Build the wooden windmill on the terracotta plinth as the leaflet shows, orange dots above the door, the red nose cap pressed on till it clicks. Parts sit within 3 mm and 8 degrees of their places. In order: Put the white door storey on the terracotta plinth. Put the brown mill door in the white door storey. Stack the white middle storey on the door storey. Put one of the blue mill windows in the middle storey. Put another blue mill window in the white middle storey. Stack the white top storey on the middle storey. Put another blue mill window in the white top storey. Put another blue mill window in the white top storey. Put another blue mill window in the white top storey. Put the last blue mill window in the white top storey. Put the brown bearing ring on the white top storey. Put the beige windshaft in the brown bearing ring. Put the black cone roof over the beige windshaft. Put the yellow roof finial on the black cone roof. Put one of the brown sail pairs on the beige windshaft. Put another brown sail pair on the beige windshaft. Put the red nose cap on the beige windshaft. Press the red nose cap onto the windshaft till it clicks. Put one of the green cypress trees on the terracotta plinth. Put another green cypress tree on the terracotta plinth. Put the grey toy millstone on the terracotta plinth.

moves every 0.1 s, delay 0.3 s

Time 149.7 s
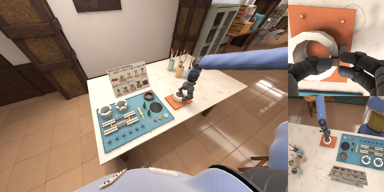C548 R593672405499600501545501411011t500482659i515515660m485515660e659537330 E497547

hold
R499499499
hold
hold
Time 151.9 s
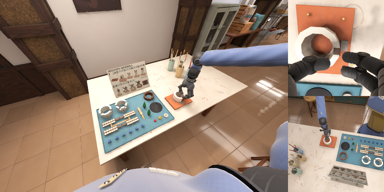C547 R590663404499600502545502411022t500477659i515521660m485521660e659533330 E497547

R451497491t500471512i500526509m500526509
R451498491t500474505i500526503m500526503
R452499491m500518501
R452499491500500500500i500510500e470500523
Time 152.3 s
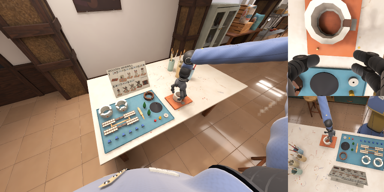C548 R570661401499600501545501411076t500450674i515549677m485548676e651531337 E497547

R452499491t500496500m500504500
R451500491t500498500
R451500490
R451500490
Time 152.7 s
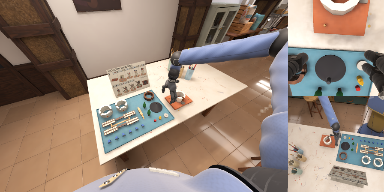C548 R550661397500600501545501411118t500429677i515570678m485570678e639531347 E497547

R452500491500500500500e465503520
R451500491e461502520
R451500491e463504518
R451501491e462506517
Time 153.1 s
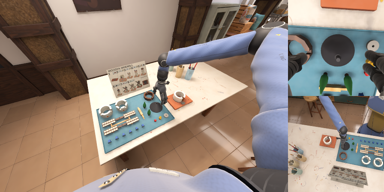C548 R532661394500600501545501411121t500427677i515571678m485571678e625532357 E497547

R452501491e460507516
R452500491e461506514
R451500490e459507513
R451500490e458507512
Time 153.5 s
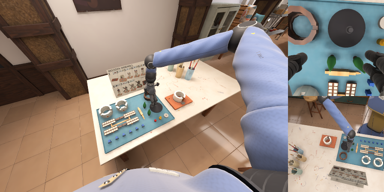C548 R508662390500600501545500411121t500427677i515571678m485571678e607533365 E497547

R451500491e459505510
R452500491500501500500
R452500491
R452500491
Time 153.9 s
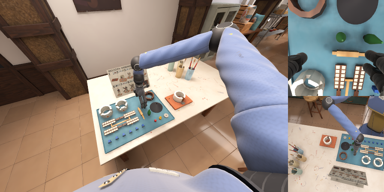C548 R487663386500600500545500411121t500427677i515571678m485571678e589535371 E497547

R452501491
R452501491e457507503
R452501490e455505501
R451501490e454504499
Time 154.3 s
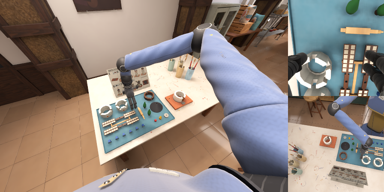C548 R467663382500600500544500410121t500427677i515571678m485571678e569536375 E497547

R451501490e453503497
R452500491e450492494
R452502491e449493492
R452503491e454503492
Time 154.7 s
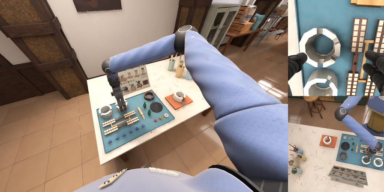C548 R446664378501600500544500410121t500427677i515571678m485571678e549538375 E497547

R454506491e456510491
R457507492
R467509493
R478509495
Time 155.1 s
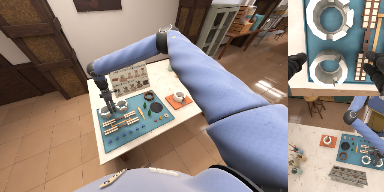C548 R425666375501600500544500410121t500427677i515571678m485571678e528537372 E497547

R490506497
hold
hold
hold
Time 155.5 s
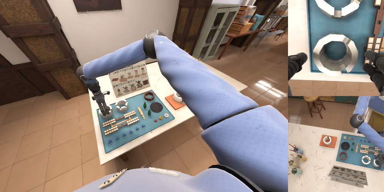C548 R413670373501600500544500410121t500427677i515571678m485571678e514541369 E497547

hold
hold
hold
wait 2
R501510497499499500500
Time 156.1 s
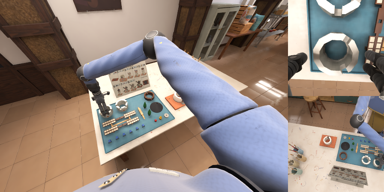C548 R413670373500600500544500410121t500427677i515571678m485571678e513542369 E497547

R501520496
R500521497
R500516499
R500509498
hold
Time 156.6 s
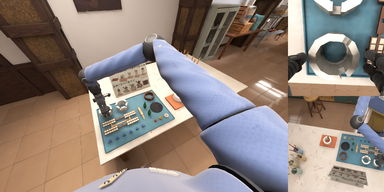C548 R413676372500600499545499411121t500427677i515571678m485571678e513545369 E497547

hold
Rt500506500i500496500m500496500
Ri500495500m500495500
Ri500495500m500495500
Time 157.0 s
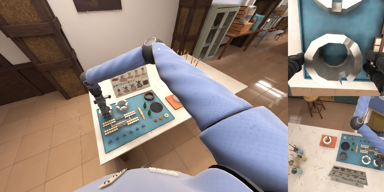C548 R413680372500600499545499411121t500427677i515571678m485571678e512548369 E497547

Rt500498500i500495500m500495500
Ri500495500m500495500
Ri500495500m500495500
Ri500495500m500495500
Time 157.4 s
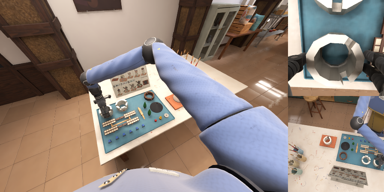C548 R413680372500600499545499411112t500432677i515566678m485567678e512548369 E497547

Ri500495500m500495500
Ri500495500m500495500
Ri500495500m500495500
Rt500508500i500498500m500498500
Rt500517501i500492500m500493500
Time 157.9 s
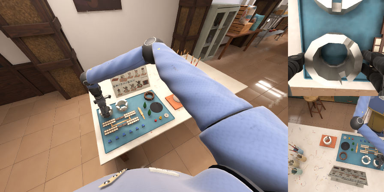C548 R413680372500600499545499411109t500429677i515560678m485560678e512548369 E497547

Rt500525500i500487500m500487500
Rt500525501i500483500m500483500
Rt500525499i500480499m500480499
Rt500524500
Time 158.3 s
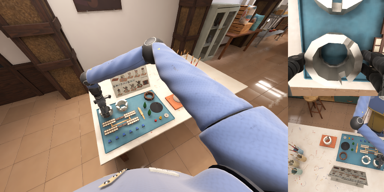C548 R413680372500600499545499411105t500431676i515559678m485559678e512548369 E497547

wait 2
R500485499
R500469500
R500455500
R501449499e505468499
R503452500e508467499
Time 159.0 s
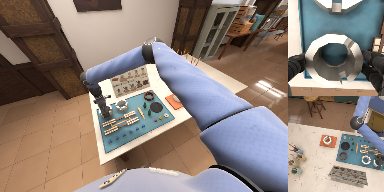C548 R413678372500600499545499411104t500433676i515559678m485559678e513547369 E497547

R509459502
R523469505
R537477508
R547485511
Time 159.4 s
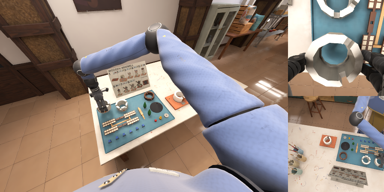C548 R414658372500600500545500411104t500433676i515559678m485559678e516533369 E497547

R551490512
R553493512
R552494511e550492504
R552496511
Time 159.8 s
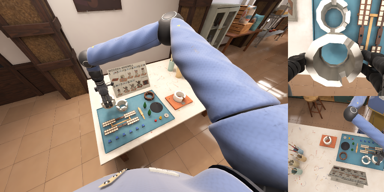C548 R425649375500600500545500411104t500433676i515559678m485559678e531526371 E497547

R551498512
R551499512
R551499512
R551499511e546496495
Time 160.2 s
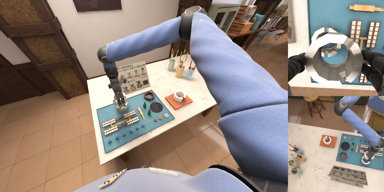C548 R448646380500600500545500411104t500433676i515559678m485559678e553522373 E497547

R551498511e545495493
R551498512e546497492
R552499511e544500491
R552499512e545500489
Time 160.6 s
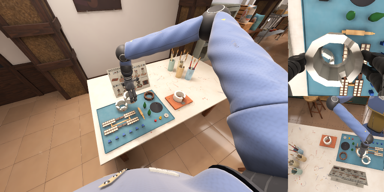C548 R473646387500600500545500411104t500433676i515559678m485559678e574521371 E497547

R551499511e545499487
R552499511e543500486
R552499512e542501485
R551499512e540501484
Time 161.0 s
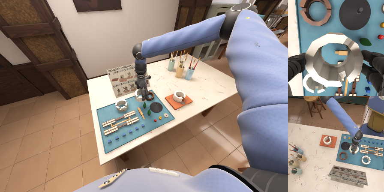C548 R496646392500600500545500411104t500433676i515559678m485559678e595520367 E497547

R551500511e538500483
R551500511
R551500511
R551501512
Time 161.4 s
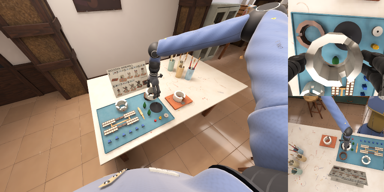C548 R519647398500600499545500411104t500433676i515559678m485559678e613519360 E497547

R551501512e530503482
R551502511e528502482
R551502511e527504482
R551503511e525506483
